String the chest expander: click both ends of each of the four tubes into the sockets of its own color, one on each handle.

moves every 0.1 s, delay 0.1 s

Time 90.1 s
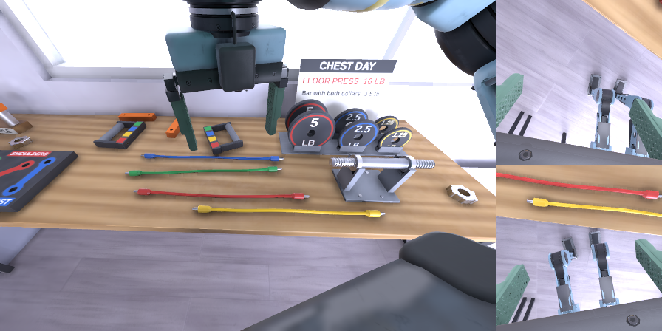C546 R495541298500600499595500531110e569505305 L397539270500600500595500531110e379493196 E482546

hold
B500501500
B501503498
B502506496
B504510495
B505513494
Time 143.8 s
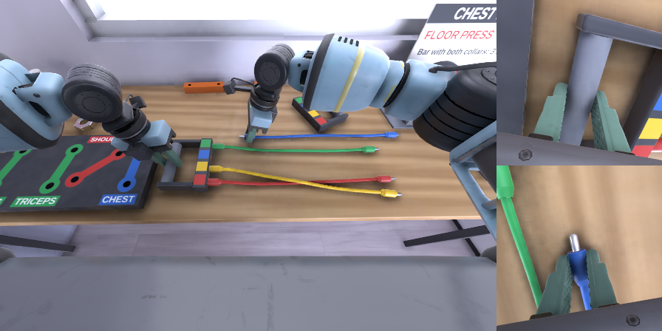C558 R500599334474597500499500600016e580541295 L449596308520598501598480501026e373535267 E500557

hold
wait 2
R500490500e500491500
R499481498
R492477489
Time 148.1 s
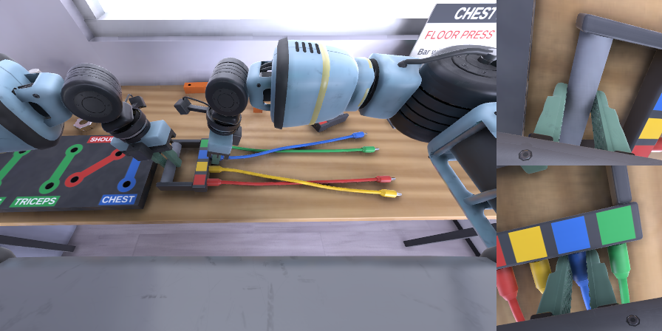C558 R477596312472596500499500600016e567537296 L449596308520598502598480501026e373535267 E500557

hold
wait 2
R503500501500500500516 L498499499
R500499500 L500499499500500499500
R498499498 L502498500
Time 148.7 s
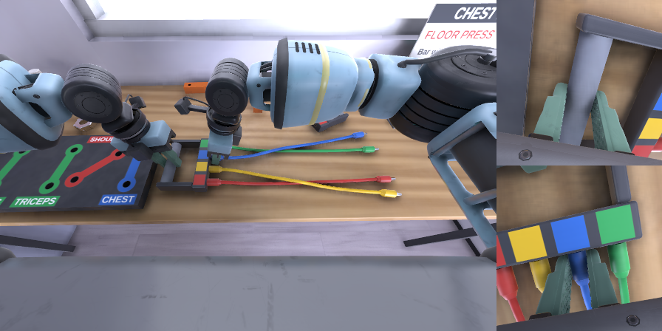C558 R478596312472596500500500600024e568537296 L449596308519598501598481501026e373535267 E500557

R499498499
R502491500
R507482500500501500500
R516474499499505500500
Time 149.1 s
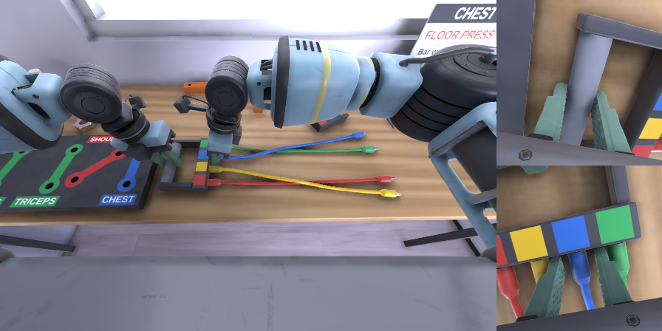C558 R477594312472596500500500600032e567537296 L449596308520598501598480501026e373535267 E500557

R526471497497511500500e525483496
R536476495495518500500e535482493 L499502500500500500500e501496500
R543482494494523500500e540485490 L497505500500499501500e502497501
R546485494494526499500 L497504500
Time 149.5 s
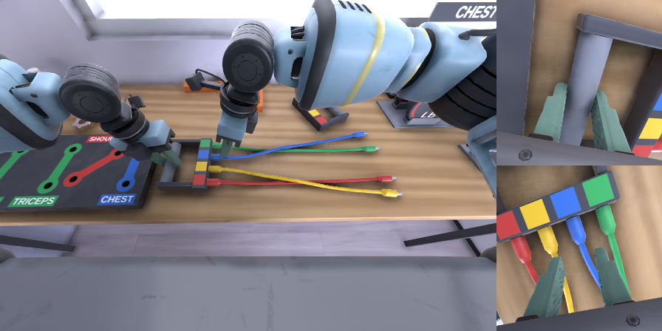C558 R488583310472596501515504599032e578530294 L449596307520598501598480501026e373534267 E500557

R543488493494524499500
R526492496496515499500
R508498499 L500500500500500501500
R500500500
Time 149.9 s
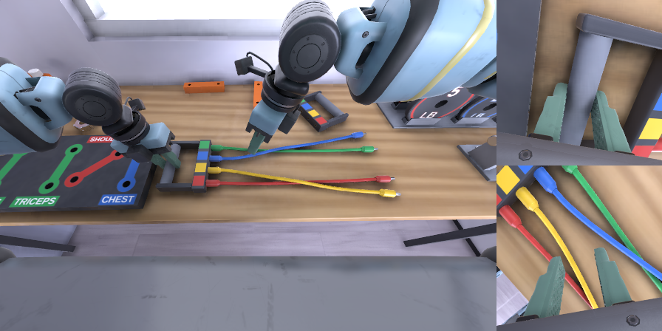C558 R505578308474596502546511588032e593526289 L448597308520598502598480502026e372535266 E500557

hold
R503499500499501500500 L500501500500500501514
R519494498497511500500
R537489495495521499500e533492483 L500499500
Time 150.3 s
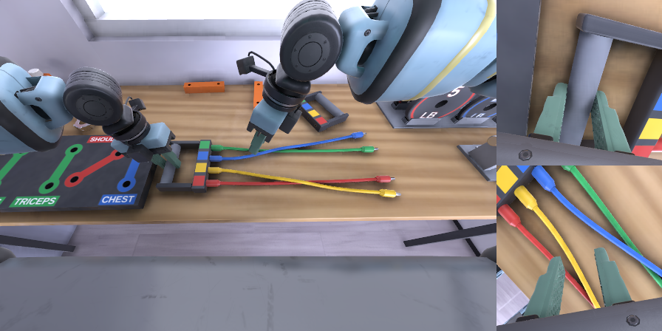C558 R505578308474597501547511587032e594526289 L448597308519598502598481501030e373535267 E500557

R546486493494525499500e539489477 L499491499
R546485493494526499500e536492476 L497481499
R546486493493526499500e536493473 L495469500
R546486493493526499500 L496458501
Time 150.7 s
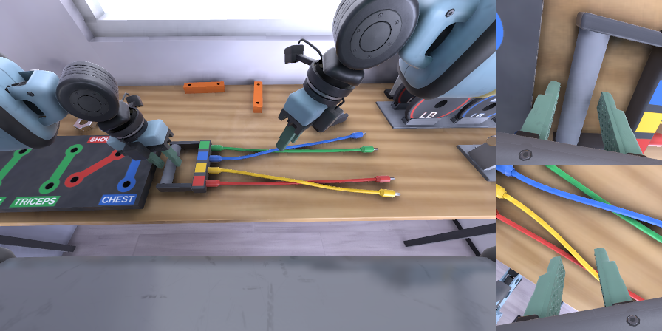C558 R523572305476597502575517565032e609523280 L448594307519598502598481501040e372533266 E500557

R547486493493526499500 L499452501
R546485493494525499500 L501451500499500500500
R544486493494524499500 L501453500e505479500
R540488493494522499500 L501457501e504480499
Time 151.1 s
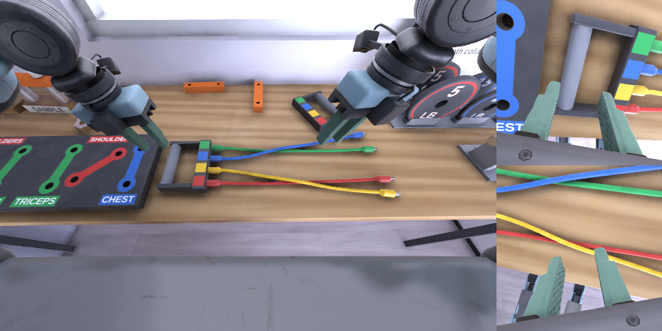C558 R543566302478598502593521529032e623522267 L447574307519598501598481501040e372526264 E500557

R530491495495517499500 L501466501e504485500
R521494497497512499500 L501477500
R510497499498506499500 L500489500
R503499500
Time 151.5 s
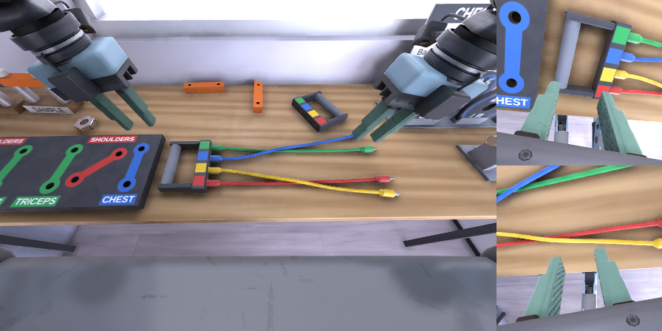C558 R557562300479598501598521502032e631522258 L447559308519598501598481501040e374520265 E500557

R500500501500500500500
hold
hold
B501497500
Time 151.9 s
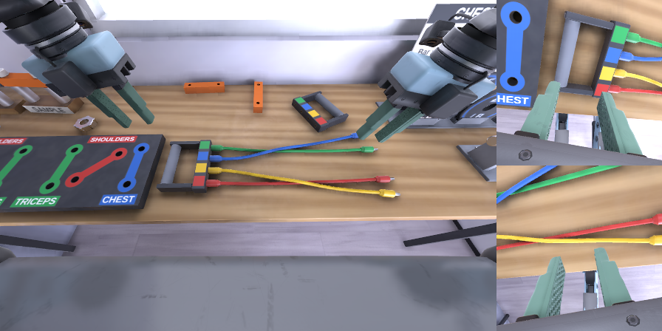C558 R558562300479598500598521500032e631522257 L447558307519598501598481501040e374519265 E500557

B501493500
B502487500
R501500500 B504482500
B505477500
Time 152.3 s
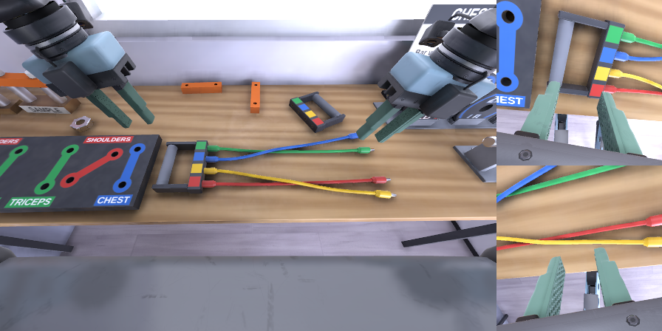C558 R558562300480598500598520500032e630522257 L447558308519598501598481501040e373519265 E500557

B505474500
B506470500
B507467500
B507466500
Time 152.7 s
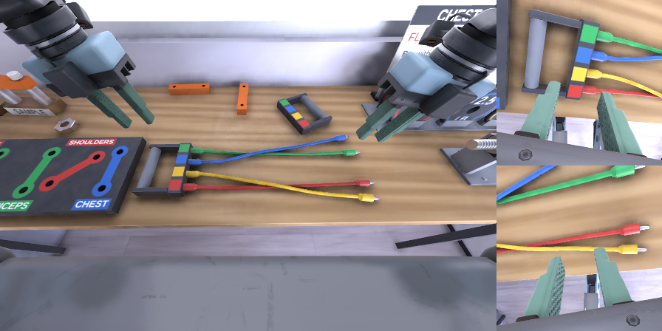C558 R558562300480598500598520500032e629522257 L447558308519598501598481501040e373519264 E500557

B507464500
L500500500 B507464500
B507464500
B507465500
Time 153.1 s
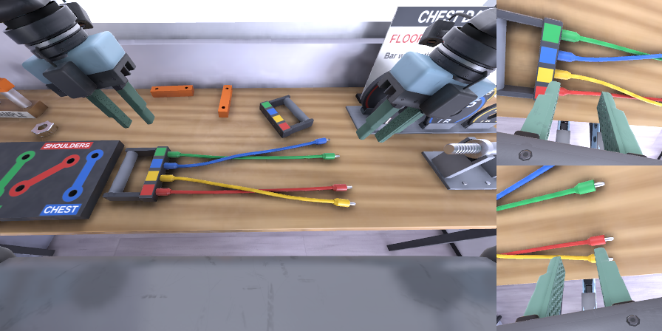C558 R558562300479598500598521500032e629522257 L447558308519598501598481501040e372519264 E500557

B507467500
B506470500
B505473500
B504477500
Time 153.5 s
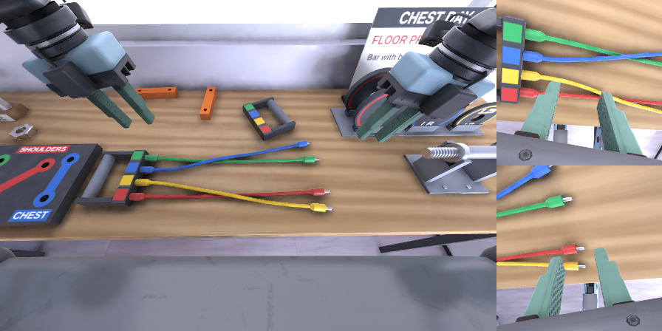C558 R558562300479598500598521500032e629522257 L447558307518598501598482501040e373519264 E500557

B504481500
B503486500
B502491500
hold
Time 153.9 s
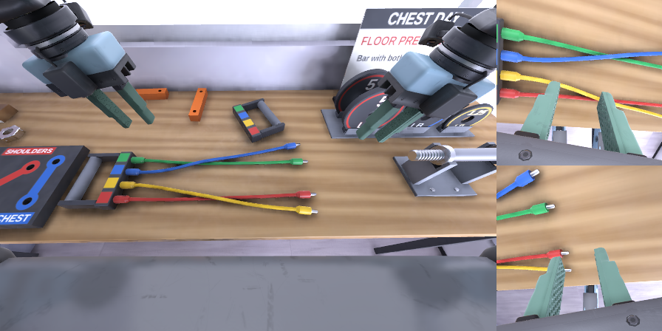C558 R557562300479598500598521500032e630522257 L447558307518598501598482501040e373519264 E500557

hold
hold
R495503507500498500516 L499501499500505500492
R490506515500496500500 L499501498501511501500
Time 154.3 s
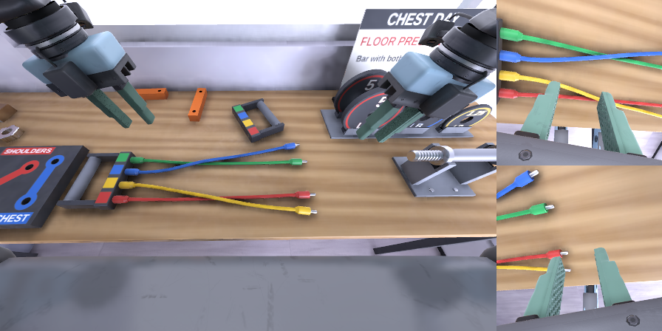C558 R557562300479598500598521501032e631522257 L447559308519598501598481500040e374519265 E500557

R483510525500494500500 L497501498502517502500
R478512532500492500500 L496502497502522502500
R474514536500490500500 L495503496502525503500
R473515538500490500500e467502533 L495502496502527503500
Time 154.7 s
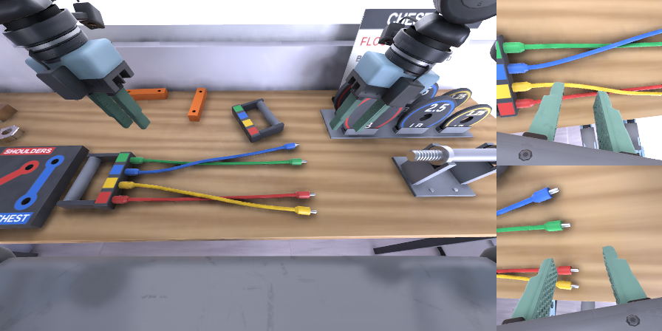C558 R549566312479598497597521511048e624523267 L446559306516599499595485472032e374521265 E500557

R473515539500490500500e466502530 L495502496502527503500
R473515539501490500500e463503529 L495502496502527502500
R473516539501490500500 L495502496502527502500
R473515539501490500500 L495502496503528503500e499500499
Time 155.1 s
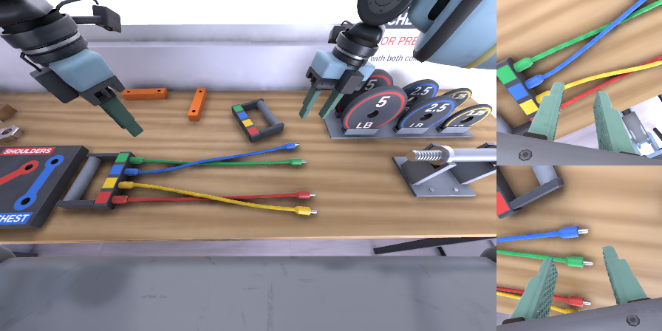C558 R537573329480598494594521526048e609524281 L443560304511599496576489436032e374522266 E500557

R475514537500490500500 L495503496503527503500e500498499
R478513533500491499500 L495502496502527503500
R482510525501493499500 L495502496502527502500
R488507517501496500500 L496503496502527502500
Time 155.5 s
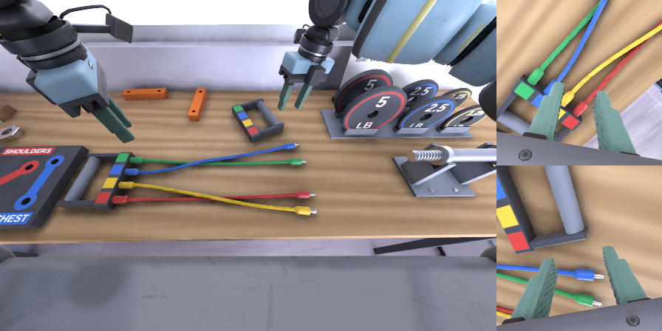C558 R527579344481598491590521539048e590528291 L441561303505600497544495410032e374522265 E500557

R495502509 L496502496502526503500
R499500503 L497501497502524503500
L497501498502518502500
R500500500 L497501498501512501500
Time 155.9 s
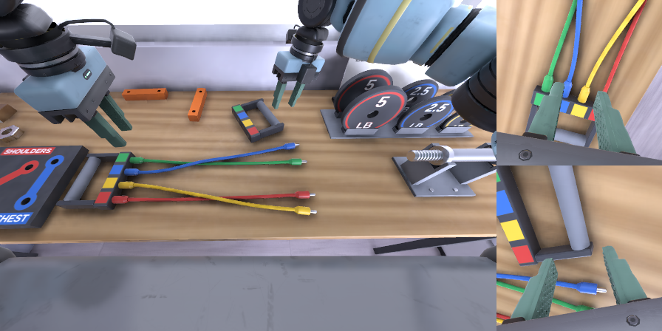C558 R525580348481598491589521541048e583530293 L439562301500600499509499400032e373524265 E500557

R500500500500499500500 L498501499500507500500
L500500500500502500500
R500500500500500500500
hold
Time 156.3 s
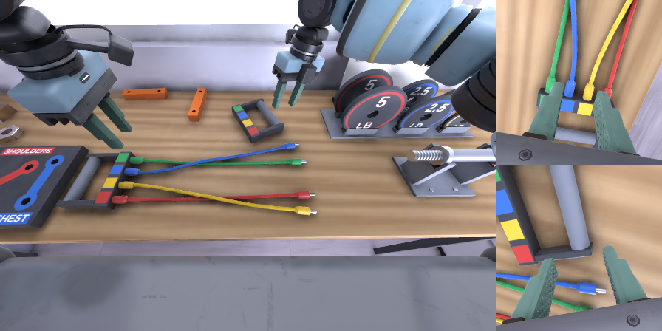C558 R525580348481598491589521542048e583530293 L439562301500600500500500400032e373525265 E500557

R499501501
R496505506
R492510511
R486517518501500500500
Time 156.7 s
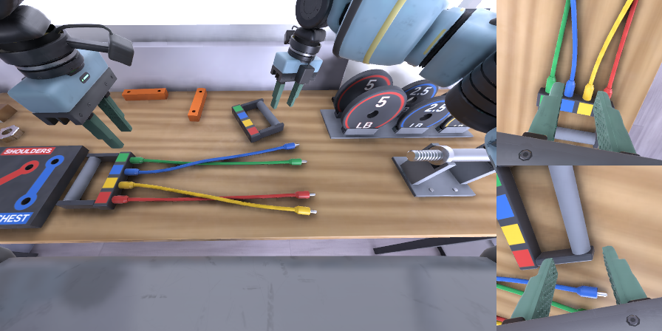C558 R524581350481598491589521541048e582530294 L439562301500600500500500400032e373525265 E500557

R482522523502501500500
R484526518
R489527510501500500500
R493524504
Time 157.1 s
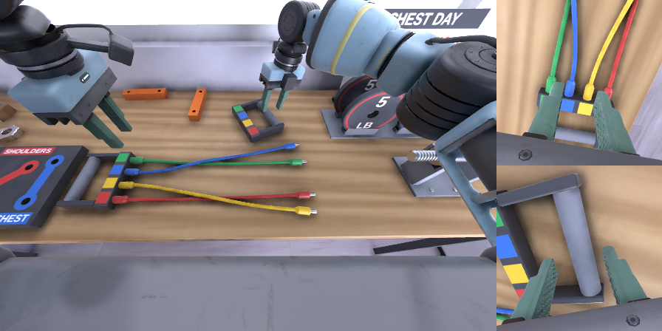C558 R517591357481598493589520541048e569536296 L439562301500600500500500400032e373525265 E500557

R496518501
R498509500
R499503499
hold
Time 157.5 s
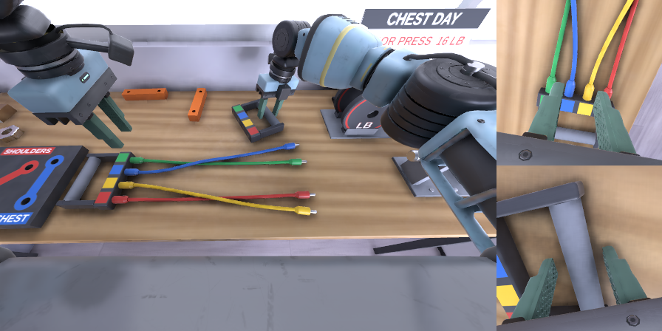C558 R515598358481598493589520541048e566541296 L439562301500600500500500400032e373525265 E500557

hold
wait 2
R501500500
hold
hold
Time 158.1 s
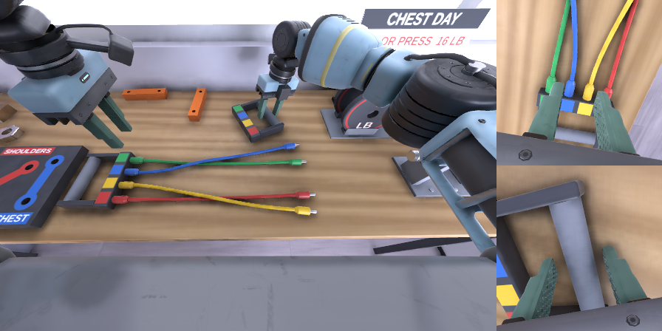C558 R515598358481598493589520541048e567541297 L439562301500600500500500400032e373525265 E500557

hold
R500500500500500500460
R500500500500500500460
R500500500500500500460
hold
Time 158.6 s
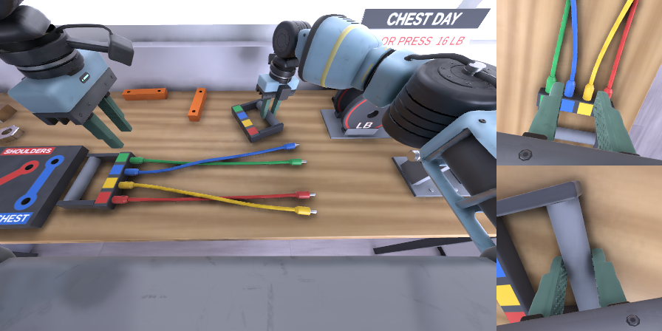C558 R515598358481598493589520541026e567541296 L439562301500600500500500400032e373525265 E500557

hold
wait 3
R502491499e504491499
R503480497 L502501500
R505469494 L510503501500500499500e505497505
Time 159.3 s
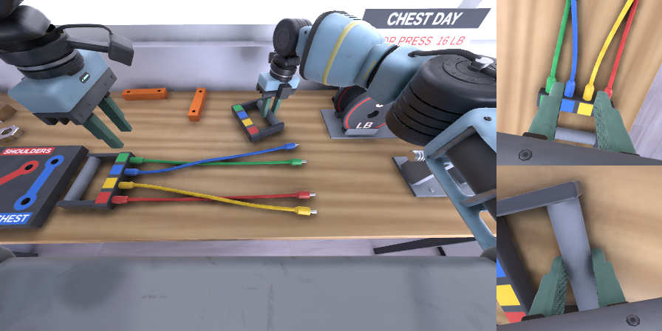C558 R516595357481598493589520541026e567539296 L439562301500600500501500400032e373525265 E500557

R507464490500501501500 L521506502500500498500e511495511
R514465483500503501500 L535509504500500497500
R521474474499505501500 L546512505500500496500
R527486467499508501500 L552514506501500496500
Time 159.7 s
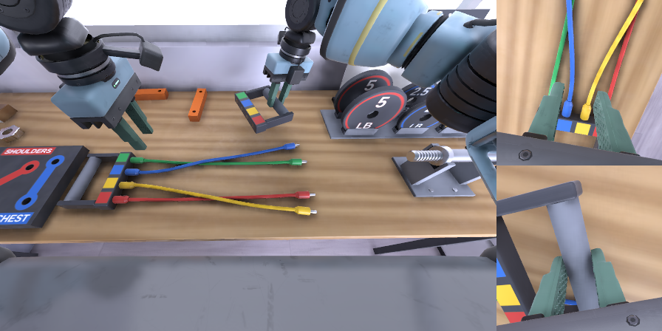C558 R521582351481598494590520538026e577531295 L451566302503600500500500400032e378524270 E500557

R530494463499509501500 L554514506501500496500e534501528
R531498461499510500500e551494478 L554514506500500495500e537500526
R531499460499510500500e548495475 L553514506500499495500
R532500460499510501500e545497473 L553515506500499495500
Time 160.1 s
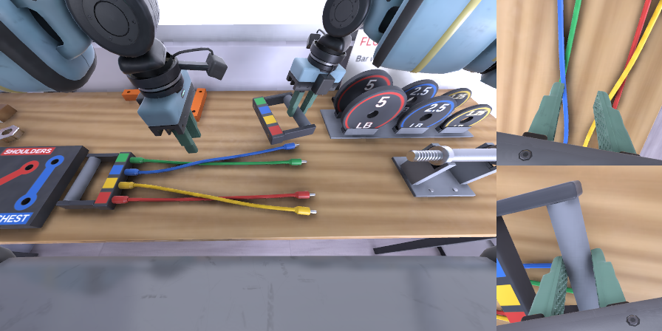C558 R533579335480598497595520525026e599528287 L474572305510600500501500400032e393524282 E500557

R532500460499510501500 L554514506500500495500
R532500460499510500500 L554514506501500495500
R532500460499510500500 L554514506501500495500
R530503462499509501500 L553514506500500495500
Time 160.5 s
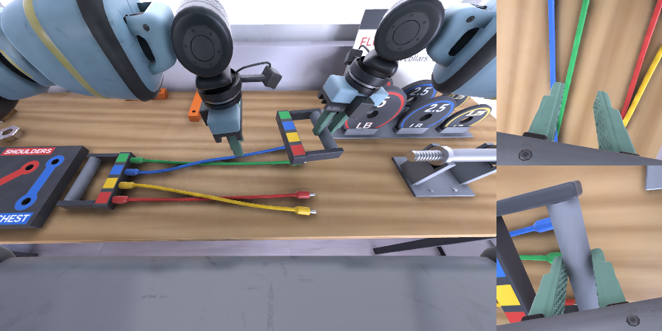C558 R547579317480598499597520511026e618527274 L497578308516599500501500400032e411528292 E500557

R528508465499508501500 L553514506500500495500e544509510
R524515470499505500500e524507470 L551514506501500495500e542508507
R519520476499502500500 L547512506501500496500e539509504
R513518483 L536509505501499496500e531507502
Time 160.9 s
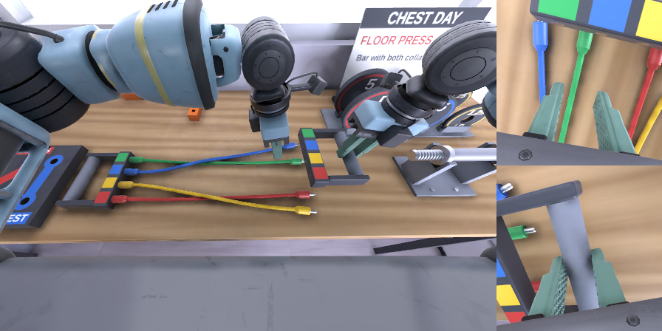C558 R559584303480598500598520501026e631530259 L520584310523597500501500400032e429532296 E500557

R510516488 L525507503e519504500
R505508494 L512504502
hold
hold
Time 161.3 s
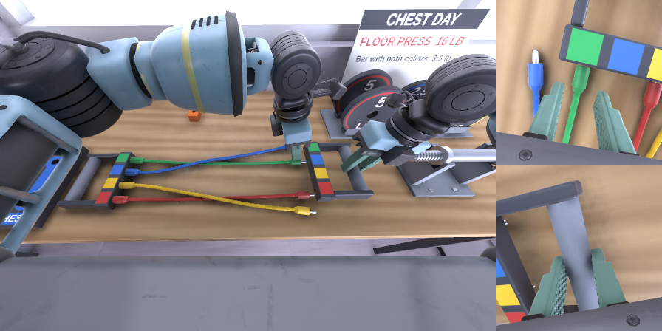C558 R562590299479598500598521501026e635533254 L530587311525597501502500400032e440534296 E500557

hold
L502505499
L504512498500501500500
L506518498
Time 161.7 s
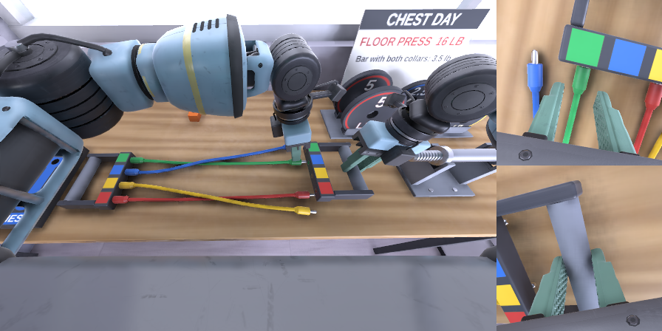C558 R562590299480598500598520501026e635533254 L530588311526597501502500400032e440535296 E500557

L507521499
L506519498
L504513499
L502507500
